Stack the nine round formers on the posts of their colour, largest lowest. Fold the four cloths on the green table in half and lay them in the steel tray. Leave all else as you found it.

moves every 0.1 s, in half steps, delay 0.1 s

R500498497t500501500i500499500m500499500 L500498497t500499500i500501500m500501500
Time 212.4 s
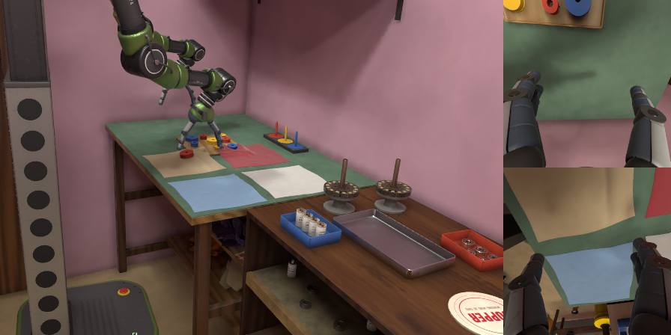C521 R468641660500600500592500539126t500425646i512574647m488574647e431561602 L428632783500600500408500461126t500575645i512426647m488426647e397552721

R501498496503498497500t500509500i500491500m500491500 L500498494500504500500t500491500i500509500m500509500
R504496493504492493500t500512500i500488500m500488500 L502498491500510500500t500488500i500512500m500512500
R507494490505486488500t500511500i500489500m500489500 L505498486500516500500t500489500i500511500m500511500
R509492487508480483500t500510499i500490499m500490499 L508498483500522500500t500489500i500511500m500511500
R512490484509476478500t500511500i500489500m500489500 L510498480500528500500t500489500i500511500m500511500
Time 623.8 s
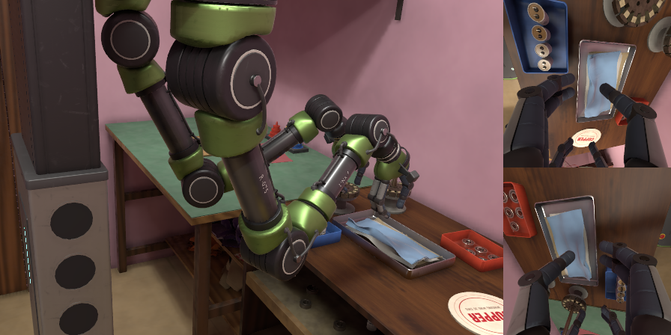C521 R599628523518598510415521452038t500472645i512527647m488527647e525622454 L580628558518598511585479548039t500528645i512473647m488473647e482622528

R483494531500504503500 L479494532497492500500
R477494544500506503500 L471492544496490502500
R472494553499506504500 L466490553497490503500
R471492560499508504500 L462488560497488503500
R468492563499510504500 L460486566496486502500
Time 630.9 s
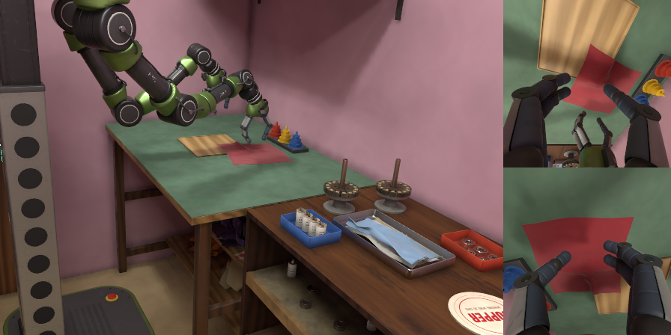C521 R517645706503600501407503464048t500467645i512532647m488532647e452601628 L478623733512599507574486566048t500533645i512468647m488468647e395621685

R520556510500502503500
R513550506
R507544501
R503536500
R501526499
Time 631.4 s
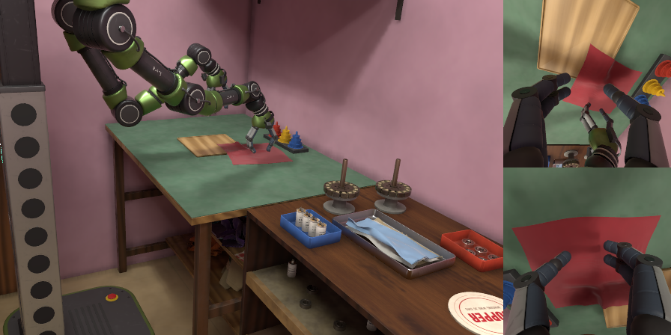C521 R522658709499600500407499465048t500467645i512532647m488532647e456593633 L478623733512599507574486566048t500533645i512468647m488468647e395621685

R500516500
R500510497
hold
R498500496
hold
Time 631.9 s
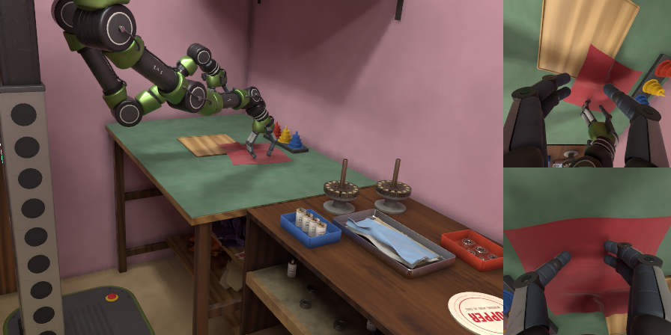C521 R523662710499600500407499465048t500467645i512532647m488532647e457592633 L478623733512599507574486566048t500533645i512468647m488468647e395621685

hold
hold
hold
R497496497
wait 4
R497506497
R497514497500498500500
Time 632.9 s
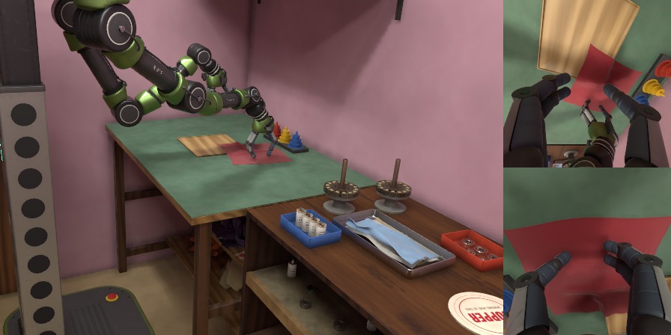C521 R523662710500600500407500465048t500467645i512532647m488532647e457592633 L478623733512599507574486566048t500533645i512468647m488468647e395621685

R497520497
R497518497
R497514497
R497510497
R497508497
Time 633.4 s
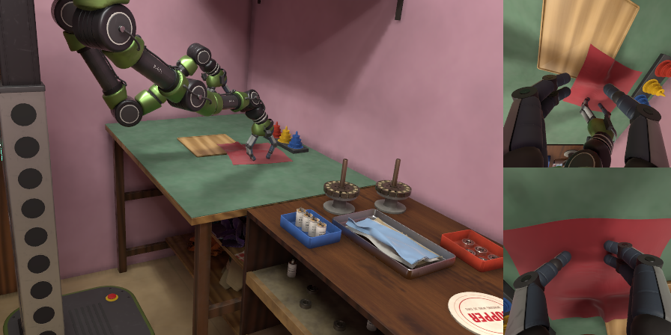C521 R522665710499600500407499464048t500467645i512532646m488532646e457590634 L478623733512599507574486566048t500533645i512468647m488468647e395621685

R497506497
R497504497
hold
Rt500499500
hold
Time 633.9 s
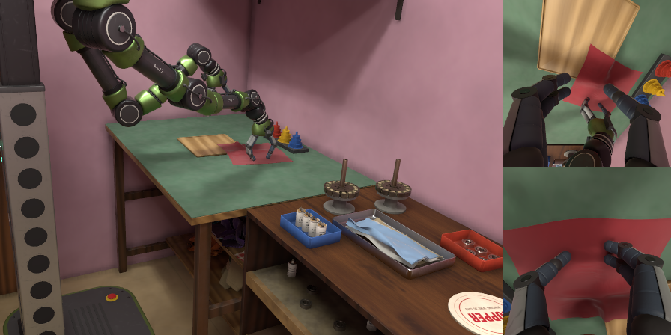C521 R522665710499600500407499464048t500467645i512532646m488532646e458590634 L478623733512599507574486566048t500533645i512468647m488468647e396621685

Rt500499501
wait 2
R500504492 L504500493
R501504484500498500500t500499500i500499501 L509502490500502500500
R506504476 L516504482499504501500
R508504467 L520506478500506503500
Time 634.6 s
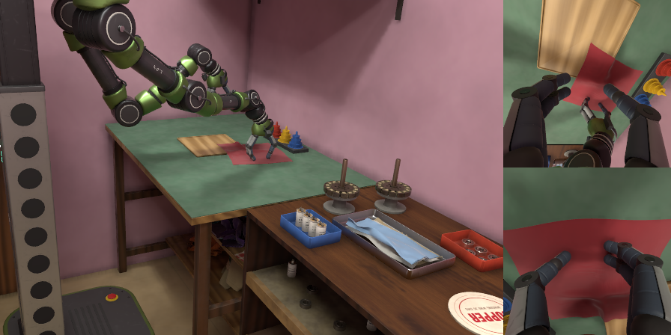C521 R522665709500600500407500463048t500467646i512532647m488532646e457591634 L479624732512599507574486566048t500533645i512468647m488468647e396621685

R512504463500496500500 L523506475500506503500
R512504460m500500501 L523506475500506503500
R512504460500496500500 L523506475499506501500
R511504461500496500500i500501500 L523506475499506501500
R511504461499496499500i500502500 L524506476499506501500
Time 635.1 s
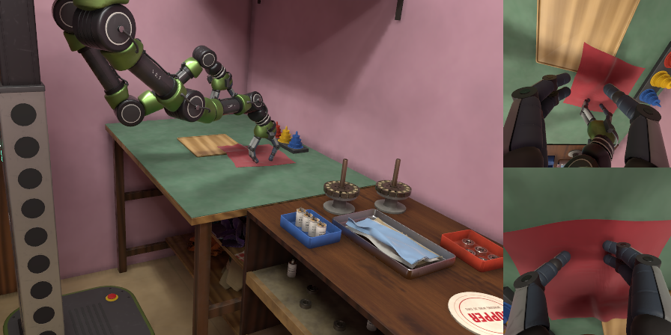C521 R525665703499600500408499461048t500466646i512531647m488531647e457598628 L483625727511599506577488563048t500533645i512468647m488468647e398620684

R511504461499494499500m500501500 L526506475501506501500
R511504461 L526506475501506501500
R511504464500496500500 L523506475500506503500
R511504464500496500500 L523506475499506501500
R512504463500496500500t500501500 L523508475499506501500
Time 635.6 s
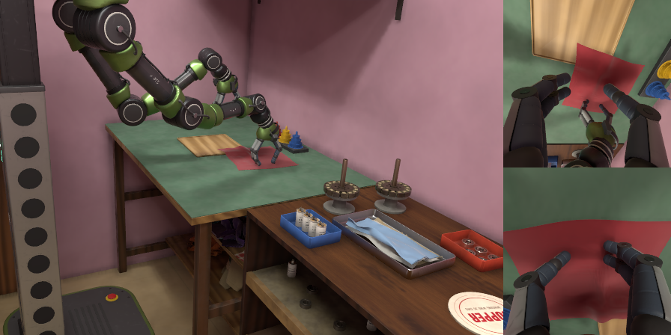C521 R527665697499600500409499458048t500466646i512532647m488531647e456603623 L488627723510599505580489559048t500533645i512468647m488468647e401619683

R512504463499496499500i500501500 L523506475499506501500
R511504461499494499500 L523506475500506503500
R512504463m500502500 L524506476
R511504461500496500500 L524506476500506503500
R511504464500496500500t500500499 L523508475
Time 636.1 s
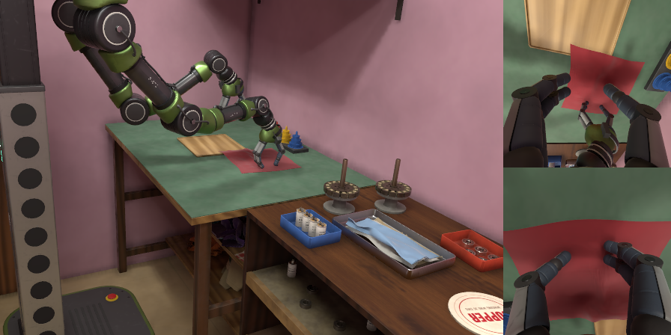C521 R530665689500600500411500455048t500467646i512532646m488532646e456606618 L494629717508600504582491556048t500533645i512468647m488468647e404618681

R511504464500496500500 L523506475499506501500
R511504464499496499500 L521506476499506501500
R509504465499496499500 L522504479
R507504471t500500501 L516504482500504500500
R504504477500496500500 L512504487500504500500
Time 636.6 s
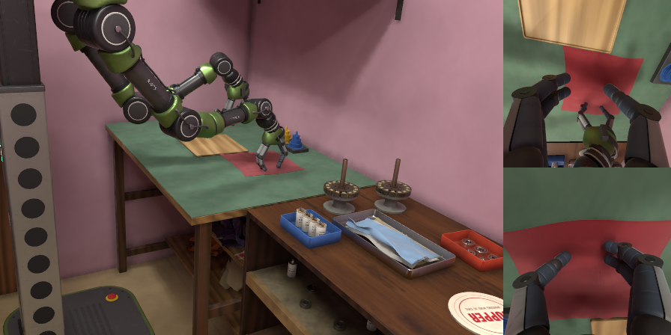C521 R532665683500600500412500453048t500467645i512532646m488532646e456609614 L499630713506600503585493553048t500533645i512468647m488468647e407616680

Ri500501501
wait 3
Rm500500501
L500500497
L503504500
Rt500500499 L507512501500500503500
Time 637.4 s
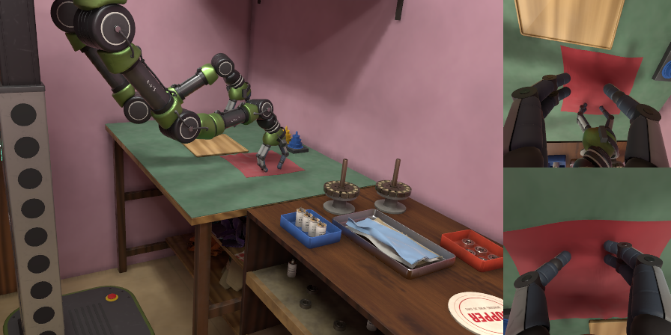C521 R533665681500600500412500452048t500467646i512532647m488532647e456610612 L500631711506600503586493551048t500533645i512468647m488468647e407616680

L516522503
L523534507499500504500
L532544510497500506500
Rt500500501m500500499 L537552512
L539556511496500504500
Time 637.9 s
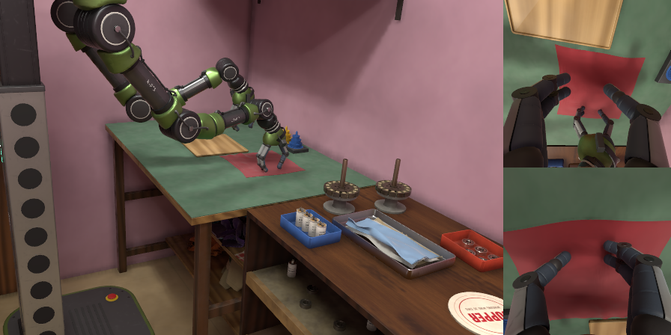C521 R533665681499600500412499452048t500467645i512532647m488532647e456610612 L503636712504600503586495551048t500533645i512468647m488468647e410614680

L537558512496500504500
L535562512497500506500
Ri500501500m500500501 L530562511499500504500
L523562507
Rt500499500 L516558503
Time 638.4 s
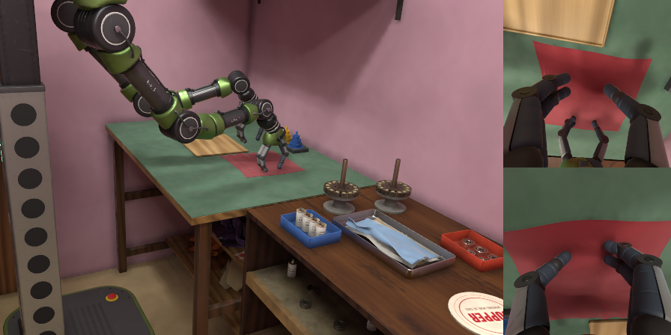C521 R533665681500600500412500452048t500467646i512532647m488532646e456610612 L512650715499600500586501551049t500533645i512468647m488468647e416609683

Ri500501500 L509552502500500500500
L504542501
L501528501
L500518500
L500510500
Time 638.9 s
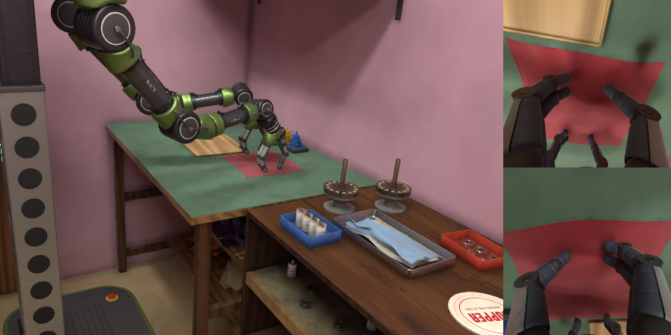C521 R533665681500600500412500452048t500467646i512532647m488532647e456610612 L514661716498600500586502551049t500533645i512468647m488468647e417608683

hold
hold
hold
L499500499
L499506499
L500516497499500499500
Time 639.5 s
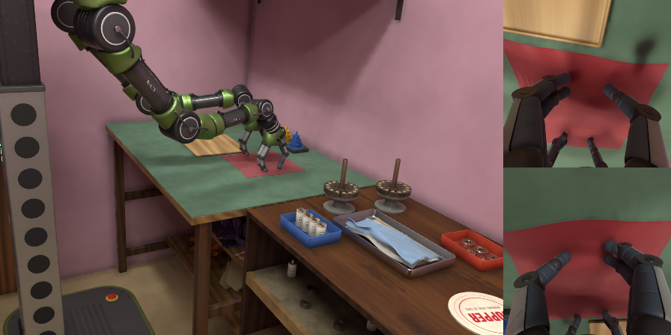C521 R533665681500600500412500452048t500467646i512532647m488532647e456610612 L515662716499600500586501551049t500533645i512468647m488468647e417608683

L500520497
L500520497
Rm500500499 L499514499
L497512497
Rt500499500m500501500 L497510497i500501500
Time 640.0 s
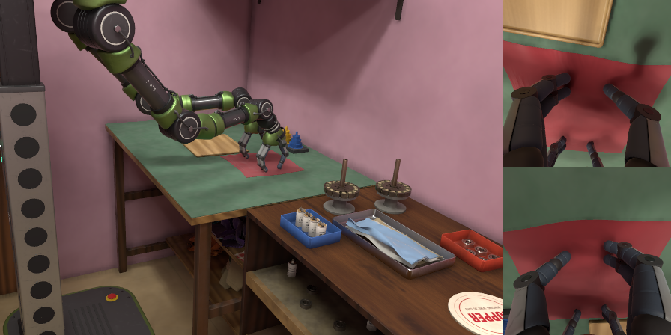C521 R533665681500600500412500452048t500467646i512532646m488531646e456610612 L515665716499600499586501551049t500533645i512467647m488468647e417608683

R500504497 L499508499
L499506499
hold
Rt500499500
Ri500502501 L497504497t500501501
Lm500501500
hold
Li500501500
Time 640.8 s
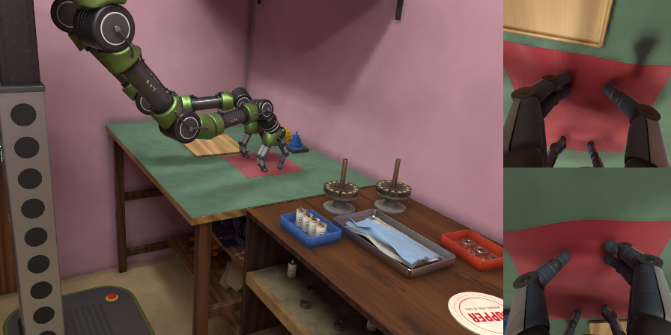C521 R533665681500600500412500452048t500467645i512532647m488532646e456610612 L515665716499600499586501551048t500533646i512468647m488468647e417608683

Rm500500501
hold
Rt500503500i500497500m500496500 Lt500496500i500505500m500505500
Rt500505500i500495500m500495500 Lt500495500
Ri500495500m500495500 L499506499t500495500i500505500m500505500
Rt500505500i500495500m500495500 Lt500494500i500505500m500505500
Rt500505500i500495500m500495500 Lt500494500i500505500m500505500
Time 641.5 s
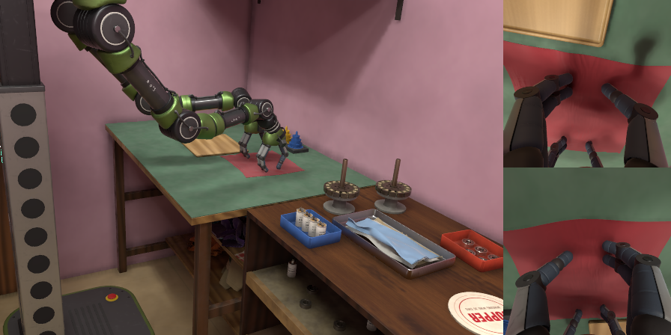C521 R533665681499600500412499452042t500471645i512530647m488530647e456610612 L515665716499600499586501551042t500530646i512471647m488471647e417608683

Rt500505500i500495500m500495500 Lt500494500i500505500m500505500
Rt500505500i500494500m500495500 Lt500494500i500505500m500505500
Rt500505500m500494500 Lt500494500i500505500m500505500
Rt500505500i500494500 Lt500494500i500505500m500506500
Rt500505500i500494500m500494500 Lt500494500i500506500m500506500
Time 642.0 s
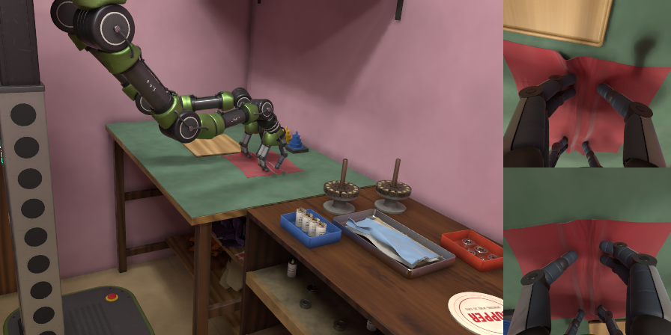C521 R533665681499600499412499452031t500478645i512526647m488526647e456610612 L515665716499600499586501551030t500523646i512476647m488477647e417608683

Rt500505500i500494500m500494500 Lt500494500i500506500m500506500
Rt500505500i500494500m500494500 Lt500494500i500506500m500506500
Rt500505500i500494499m500494499 Lt500494500i500506500m500506500
Rt500505500i500493499m500494499 L497506500t500494499i500506499m500506499
Rt500505500m500494500 Lt500493499i500506499m500506499
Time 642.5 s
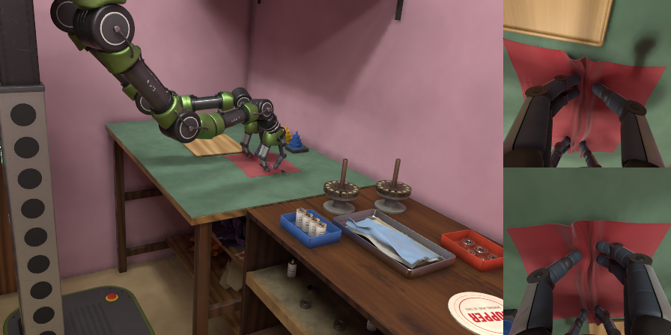C521 R533665681499600499413499452019t500484646i512521647m488520647e456610612 L515665716499600499586501551016t500515646i512483647m488483647e417608683

Rt500505500i500495500m500495500 Lt500494500i500506500m500506500
Rt500505500i500495500m500495500 L496504499t500495500i500505500m500505500
Rt500506500i500496500m500494500 Lt500495500i500505500m500505500
Rt500506500i500495500 Lt500494500i500500499m500506500
Rt500506500i500495500m500494500 Lt500494499m500506499
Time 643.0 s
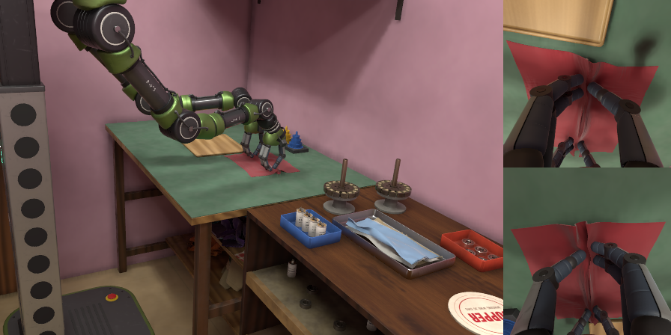C521 R533665681500600500413500452007t500490646i512513646m488515647e456610612 L515665716499600499586501551004t500509646i512487647m488489647e417608683

Rt500506499i500495500m500499499 Lt500499499m500507499
Ri500495500 Lt500493497i500506499m500506498
Rt500501499i500494499 Lt500486493i500513496m500512495
Rt500506498i500495498m500495499 Lt500479488i500518493m500517491
Rt500513493i500490495m500489496 Lt500479488i500518493m500519491
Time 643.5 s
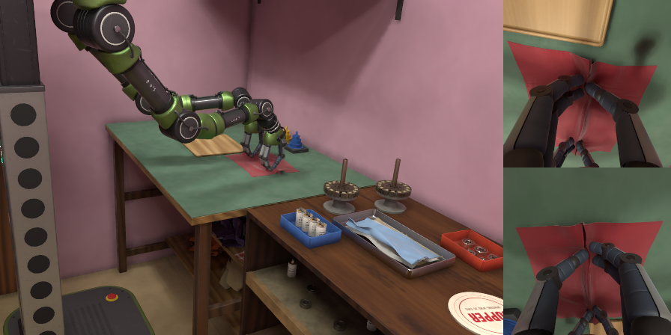C521 R533664681500600500413500452002t500494646i512511647m488514647e456610612 L515664716499600499586501551000t500506645i512487647m488490648e417608683

Rt500521489i500485493m500484494
Rt500521487i500483492m500483493 Li500516493
Lm500519491
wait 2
R500500497 L497500500
R500490497501500499500 L497490500501500499500
R501478499501500496500 L497476500
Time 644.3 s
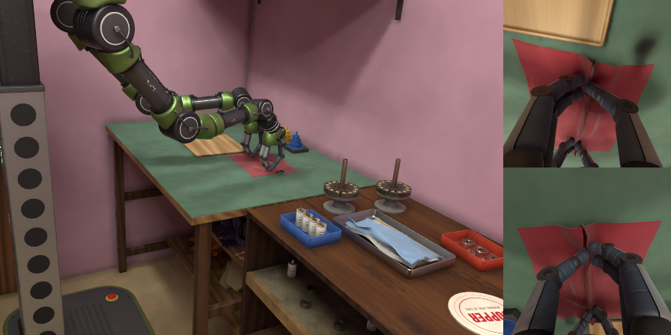C521 R533664681500600500413500452000t500496645i512510646m488512646e456610612 L515664716499600499586501551000t500505645i512489646m488489647e417608683

R501462499t500519489 L497462500504500496500
R499446499503500494500 L496446499504500496500
R499434499503500494500 L494436497504500493500
R499430499504498493500 L494430497504500493500
R501428499504498493500 L494428497505502494500
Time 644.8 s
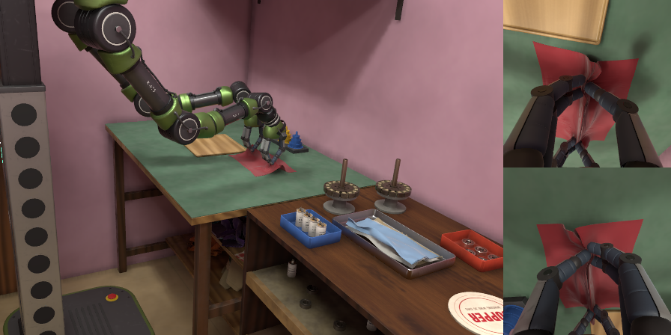C521 R533657681503600501413503452000t500497644i512509646m488511646e455611611 L515657716502600501586498551000t500505645i512490646m488489647e415610682

R499430499504498493500 L494428497505502494500
R496428496504500493500 L493428496505502494500
R488430492504500493500 L485430492504500493500
R482430490504500493500 L480432490504500493500
R477434487505498491500 L472434486505500491500
